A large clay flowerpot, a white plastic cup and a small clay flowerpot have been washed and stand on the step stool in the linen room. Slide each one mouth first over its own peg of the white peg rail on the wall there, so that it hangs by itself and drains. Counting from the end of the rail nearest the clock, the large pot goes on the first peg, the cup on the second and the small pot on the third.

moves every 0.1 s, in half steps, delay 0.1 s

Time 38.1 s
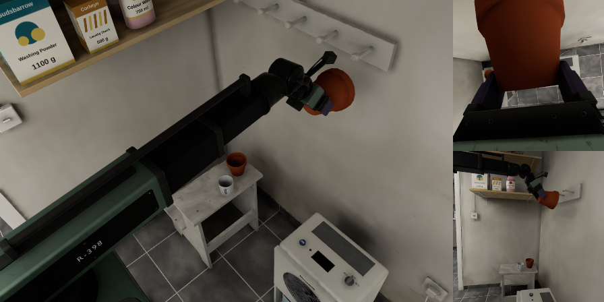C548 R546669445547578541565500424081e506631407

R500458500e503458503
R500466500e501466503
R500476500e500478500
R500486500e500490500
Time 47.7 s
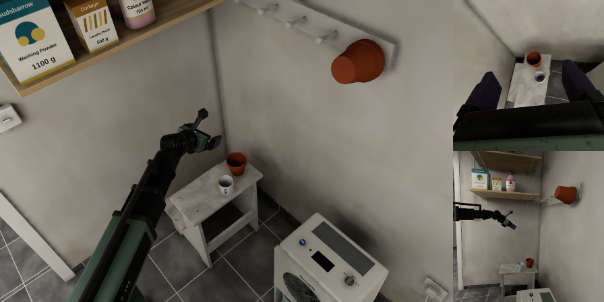C548 R463729476540554574584510446094e437701416

R499536497e497542497
R498528499e499530497
R500518500e500518500
R502510501e500508500
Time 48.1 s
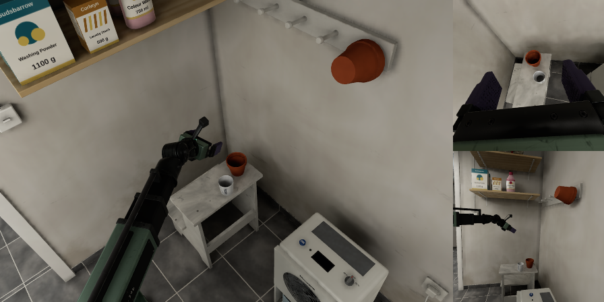C548 R463736476541553574584510447094e437711416

R500502500
hold
hold
R500500500
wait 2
R500504500
R500512500e500510500
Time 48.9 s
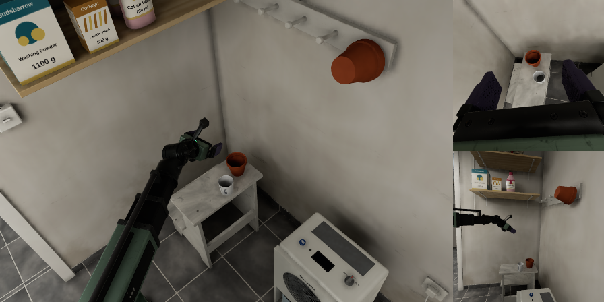C548 R463737476541553575584511447094e437711416

R500520500e500518500
R500526500e500526500
R500532500e500532500
R500538500e500538500
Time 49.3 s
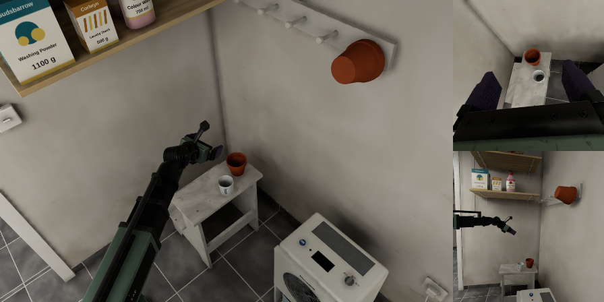C548 R463742476541553574584511447094e437717416

R500546500e499540502
R500552500e501542503
R500556500e503544505
R500554500e501542503
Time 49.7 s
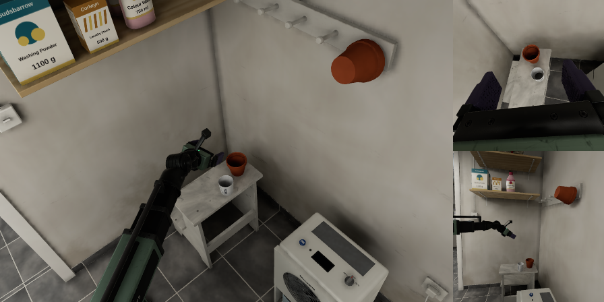C548 R463752476540554574584510447094e437726416

R500552500e501542503
R500550500e500542500
R500550500e499542502
R500550500e500542500
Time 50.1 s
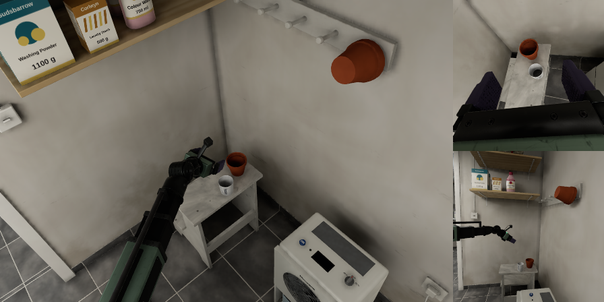C548 R463761476540555574584510446094e437734416

R500550500e500542500
R500550500e500542500
R500550500e500542500
R500550500e500542500
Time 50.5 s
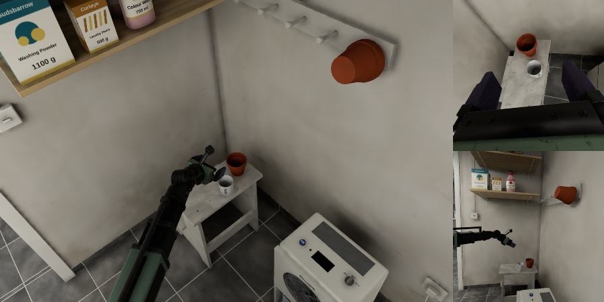C548 R463772476540554574584510446094e437746416

R500550500e499542502
R500552500e499542502
R500552500e499542502
R500552500e499542502
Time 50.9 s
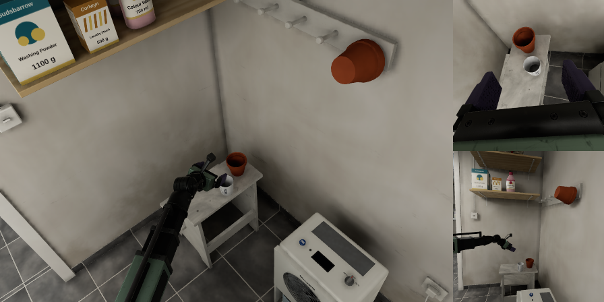C548 R463781476540555573584510446094e437754416

R500548500e500542500
R500548500e500542500
R500550500e500542500
R500552500e501542503
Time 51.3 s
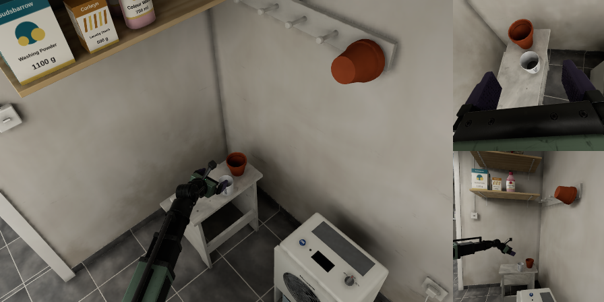C548 R463791476540554574584510447094e437764416

R500552500e499542502
R500550500e500542500
R500550500e500542500
R500552500e500542500
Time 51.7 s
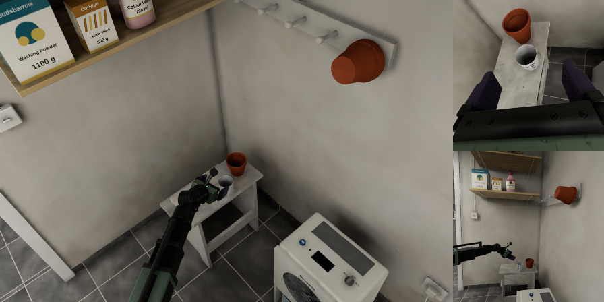C548 R463802476540555574584510446094e437776416

R500550500e500542500
R500548500e500542500
R500550500e500542500
R500550500e500542500
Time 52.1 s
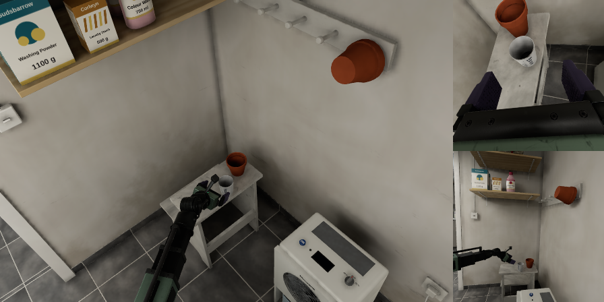C548 R463812476540554574584510447094e437787416

R500550500e500542500
R500548500e500542500
R500542500e499542497
R500536500e499540497
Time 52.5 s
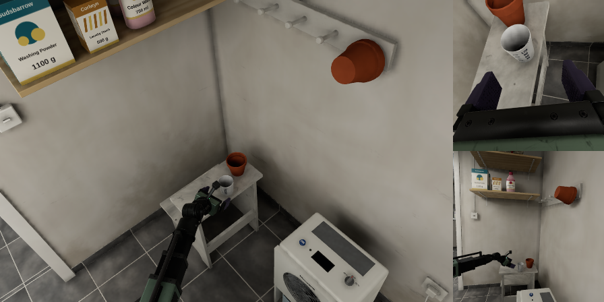C548 R463822476540554574584510447094e437796416

R500526500e499528497
R500516500e500516500
R500508500e500508500
hold
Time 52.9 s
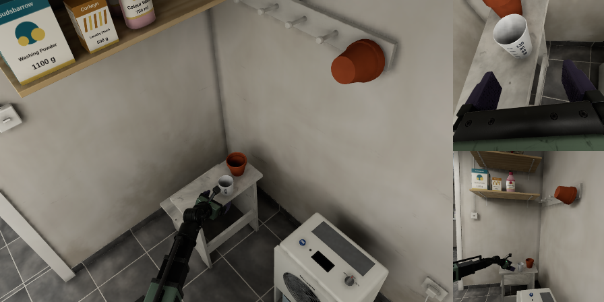C548 R463827476541553574584510447094e437801416

hold
R515492518503500497460
R529482539509498492460
R537472554516496489460
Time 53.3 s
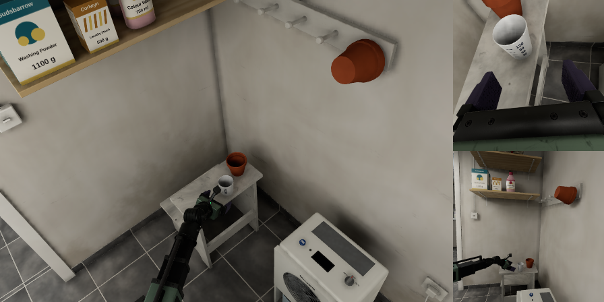C548 R466826479541551576584510447093e440801419

R538464563521496488460
R539468568518498489466
R537474567515500494500
R532490555506504500500
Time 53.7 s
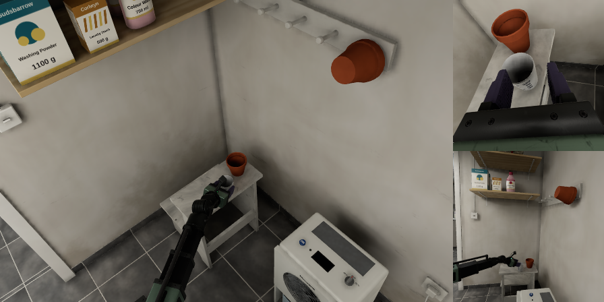C548 R473820491543539582586510450054e445801428

R525504538499504504500
R515504520
hold
R501500498500502500500
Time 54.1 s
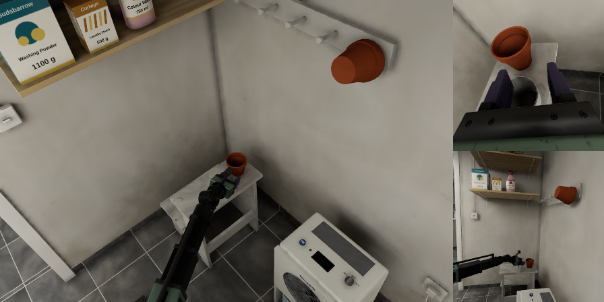C548 R478819500544537582585512449041e450801437

hold
hold
hold
R499518502490500505463
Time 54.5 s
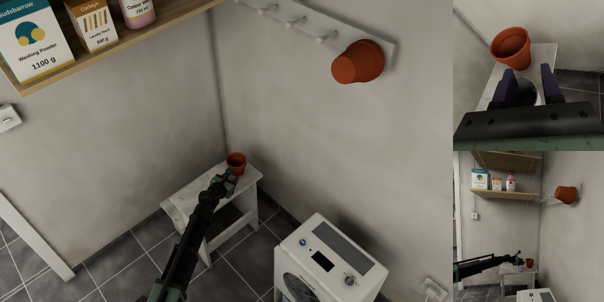C548 R479819500545537581585512448037e449801437

R499534502480500510500
R500534500480500510500
R501528498482500509500
R500518500489500507500
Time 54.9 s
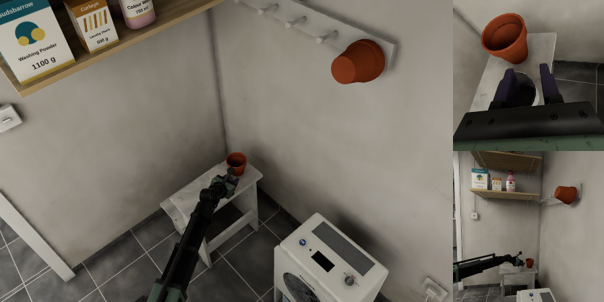C548 R479825500542550576584510447020e451801440

hold
hold
hold
hold
hold
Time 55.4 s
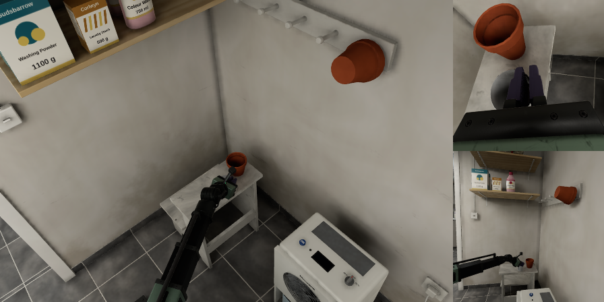C548 R479826500541552575584510446008e451801440

R496492501504500493500
R492478497509500486500
R487470496510502476500
R484470499504504470500
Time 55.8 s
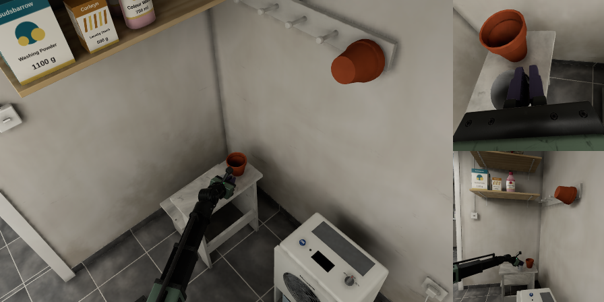C548 R478824500545546576584506446008e449801439

R480476502496504467500
R480482502488506467500
R480488504485508468500
R481490506482508471500
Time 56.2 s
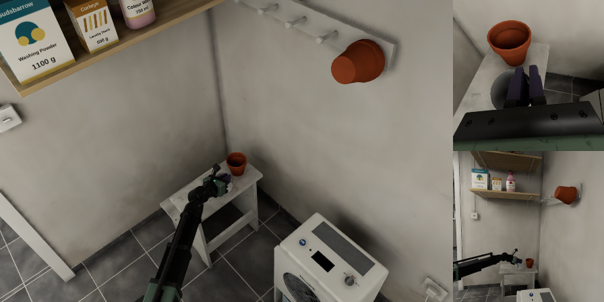C548 R473819500560536571580479443008e438801441

R481494506480508472500
R481494506477508474500
R480496508475508475500
R484498510474508477500
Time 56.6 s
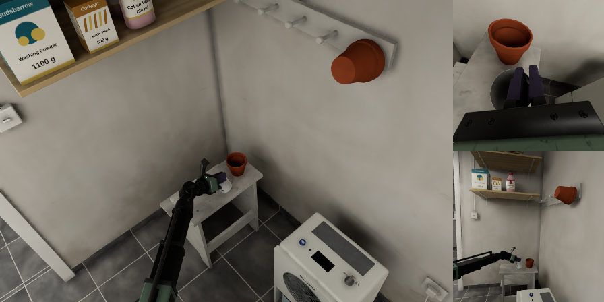C548 R469818502571534561569453445008e430801447

R484502511473508480500
R485504512470508482500
R485504512470510484500
R488506511469510486500
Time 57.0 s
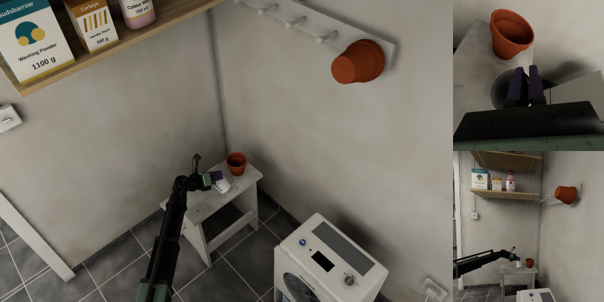C548 R466818504579535550559434453007e425801453

R488508511466508489500
R488510511465506491500
R490512511466506493500
R492514512466506495500
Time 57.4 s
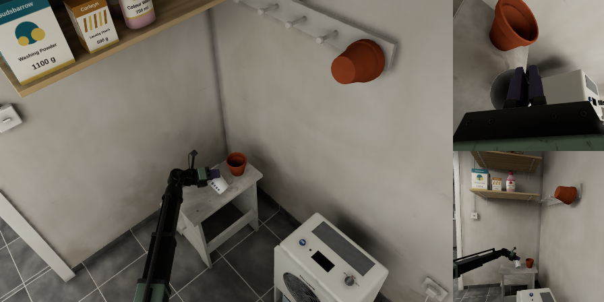C548 R463820506585539534550418471007e420801465

R492514512465506499500
R492516510464506501500
R493518508464506501500
R493518508465504503500
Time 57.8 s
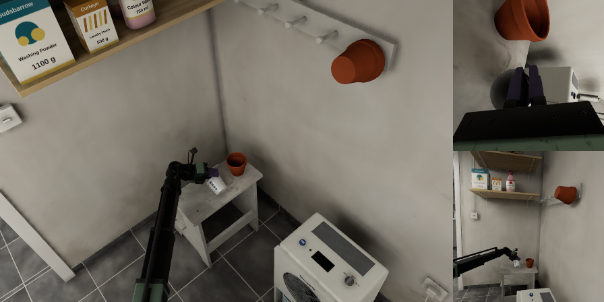C548 R461824509587546519548413493007e418801475

R493518508466502508500
R494518506465502510500
R494518506465502510500
R494518506467502512500
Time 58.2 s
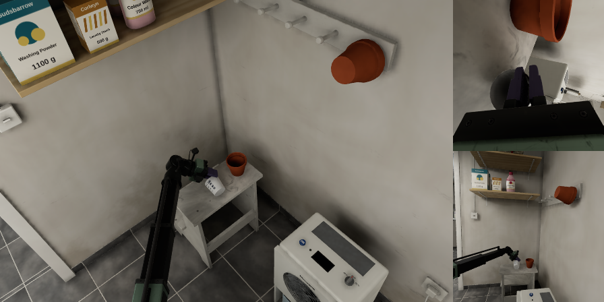C548 R460827510584554506553416513007e418801481

R494522504472500516500
R495524503477498518500
R497524501486500518500
R500522500492500516500
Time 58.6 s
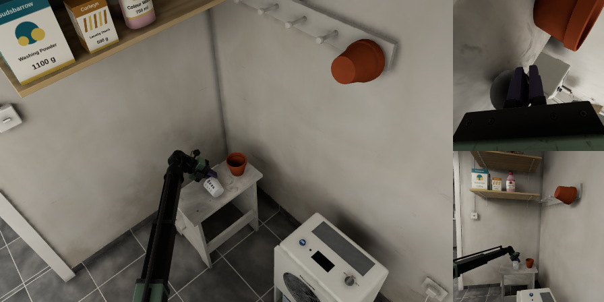C548 R458832511577563494562427529007e419801488

R498512499499500510500
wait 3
R500502500502500501540
R500502500502500501540
R499502502502500501540
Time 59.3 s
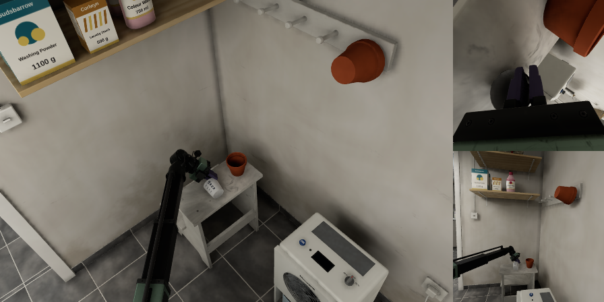C548 R458834511573568493566431530007e421801489

R499502502502500501540
R500502500502500501540
R501500498500500500529
R500500500
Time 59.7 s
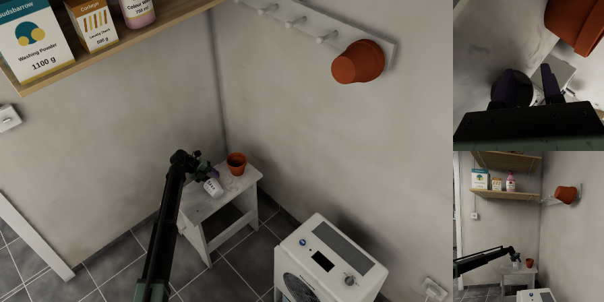C548 R458834511573568493566432530047e421801489

hold
hold
hold
hold
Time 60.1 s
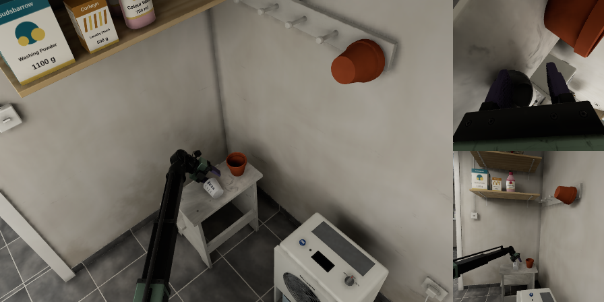C548 R458834511573568493566432530052e421801489

hold
hold
hold
hold
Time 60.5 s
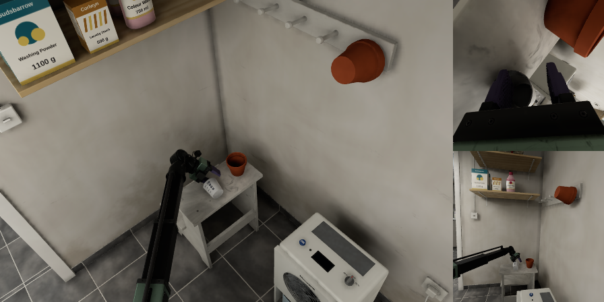C548 R458834511573568493566432530052e421801489

R478490510499500491529
R455480521499500483500
R443474521504494480500
R441474512509490480500
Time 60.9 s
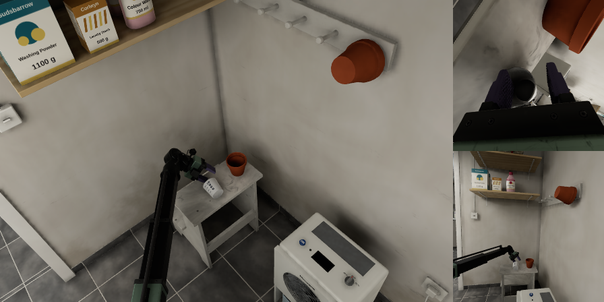C548 R450831514580560495559425531063e411801491

R453480497515484486500
R466488487523476493500
R479490480526474498500
R485492480527474502500
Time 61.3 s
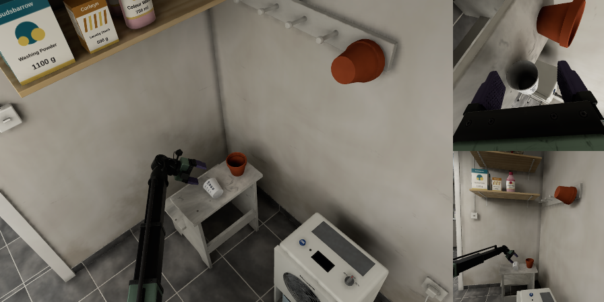C548 R442827512583553517548417526081e403801479

R490494480528474505500
R492494479527476507500
R499496479527476509500
R501496479528476511500
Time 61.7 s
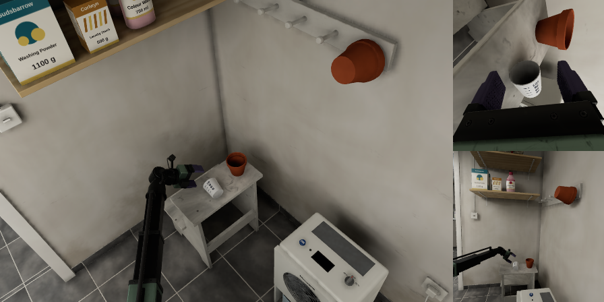C548 R440826508575551542549414518081e405801462

R502496480527476515500
R504496480524478516500
R508498482523478518500
R510498482523478520500
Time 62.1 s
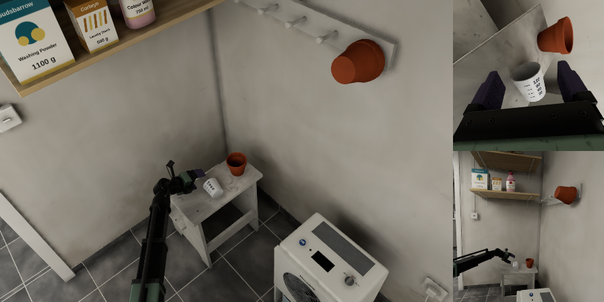C548 R441825503559549564557418511081e412801447

R514496482520478521500
R516496482518478523500
R518498483517480527500
R518498483514480528500
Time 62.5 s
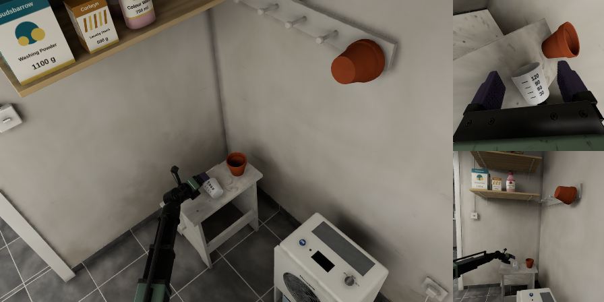C548 R444824500542548577567426509081e420801439

R520498483511478529500
R522500484509478530500
R524500485507480530500
R524500485505480531500
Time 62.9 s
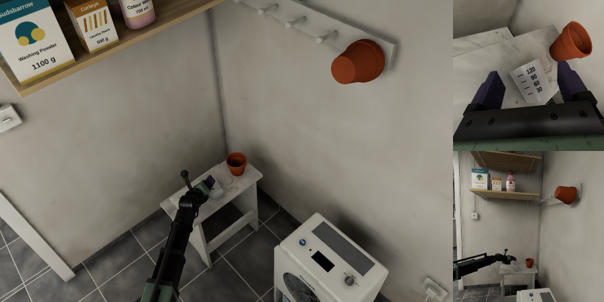C548 R449824496515547587582444516081e436801429

R527502483501480530500
R526500485499480529500
R526500485498478531500
R526504485494478532500
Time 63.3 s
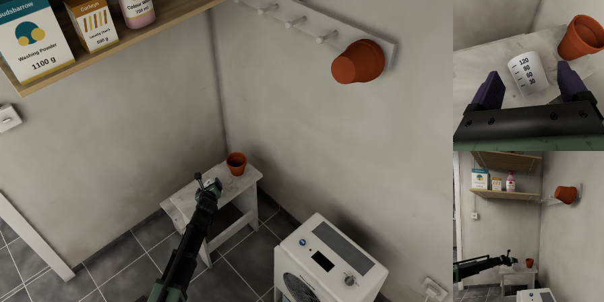C548 R454824493494548587588461527081e447801427

R526506485490478530500
R528506486489478528500
R526506485486478525500
R523508487484480522500
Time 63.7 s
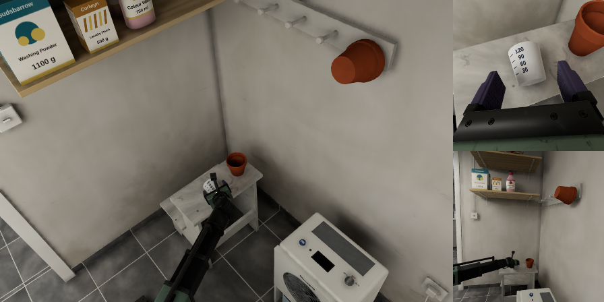C548 R460826489466550580588486546081e466801428

R518508489484484518500
R515508492485486514500
hold
R503502499
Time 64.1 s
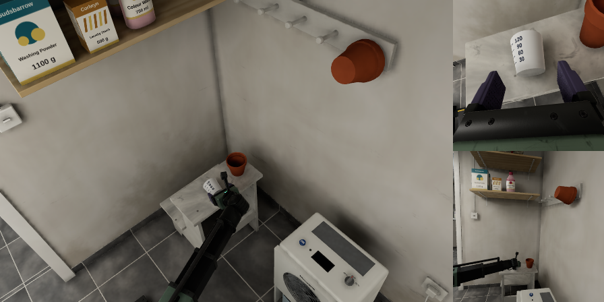C548 R464827487454553571584500555081e474801431

hold
hold
hold
R500510500e502510501
R500526500e502526501
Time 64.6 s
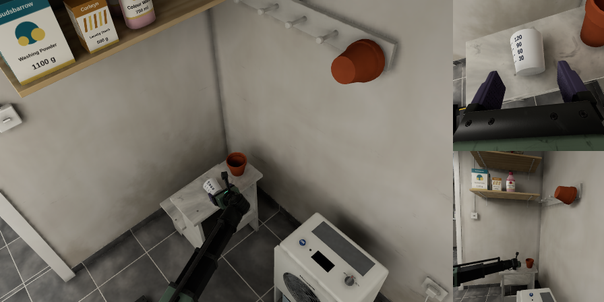C548 R464827487454553571584500555081e474801430

R500542500e501538503
R500548500e501544503
R500544500e502544501
R500530500e502532501
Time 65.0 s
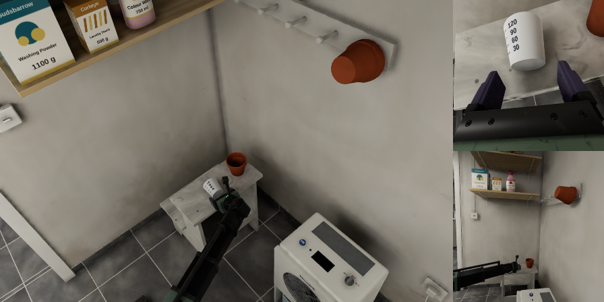C548 R464837487454553571584500555081e474811430

R500514500e502514501
hold
hold
R491498516500496500500
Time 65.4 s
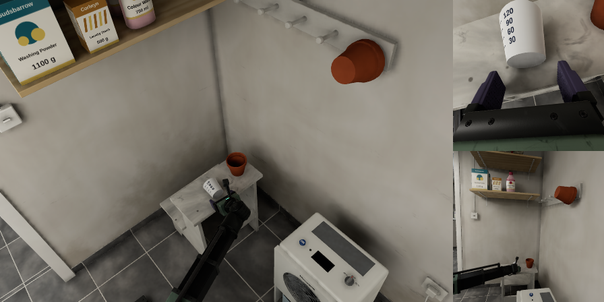C548 R464839487454553571584500555081e474813430

R482500530500494500500
R482500530
R484500524
R484500522
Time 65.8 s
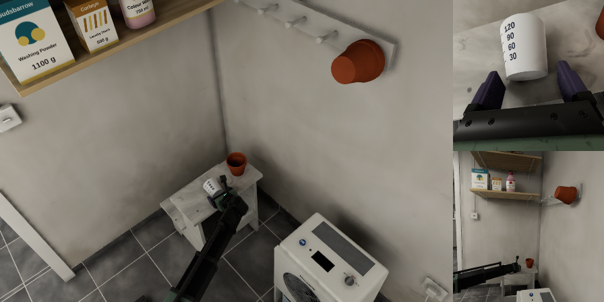C548 R460839493452553570582500557081e472813437

R487500521
R492500512
hold
hold
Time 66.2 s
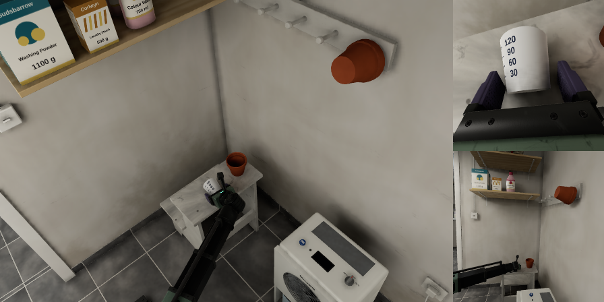C548 R458839496452553570582500557081e471813439

hold
R499500502500500500460
R499500502500500500460
R500500500500500500460
hold
R500500500500500500460
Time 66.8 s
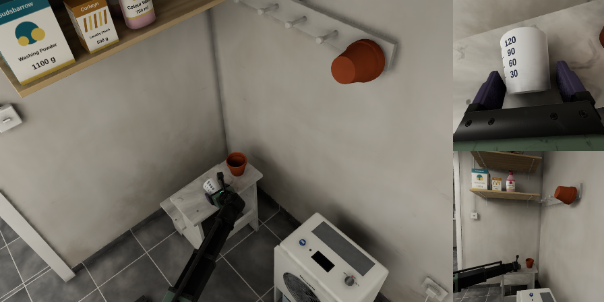C548 R458839496452553570582500557064e470813439

R500500500500500500460
R500500500500500500490
R500500500500500500490
R500500500500500500490
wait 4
R500498500
R500494500e502494501
R500486500e502486501
R500478500e502480501
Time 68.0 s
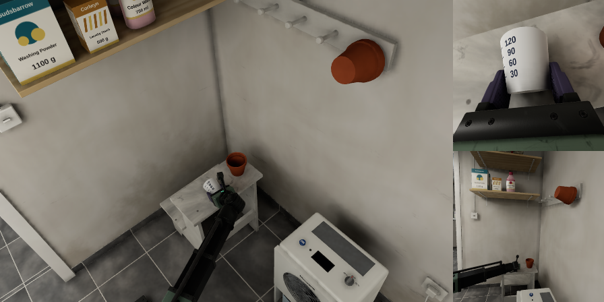C548 R458838496452553570582500557060e471812439

R500474500e502474501
R500468500e502468501
R500462500e502462501
R500456500e502458501
